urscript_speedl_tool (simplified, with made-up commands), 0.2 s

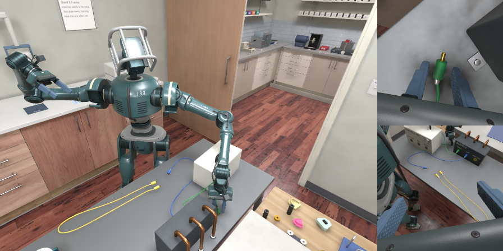R -555 376 863, 77 62 -12, 3 -22 -97, 110. L 167 880 647, -1 97 -23, -100 1 8, 34. Base. Camera 899, 1 53 85, 100 -2 0

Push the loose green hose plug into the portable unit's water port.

right: speedl(in_tool([0.000, 0.000, 0.000, 0.00, 0.00, 0.00]), a=5)
right: rq_move(0)
left: speedl(in_tool([0.000, 0.000, 0.000, 0.00, 0.00, 0.00]), a=5)
left: rq_move(176)
set_base([0.000, 0.000, 0.00])
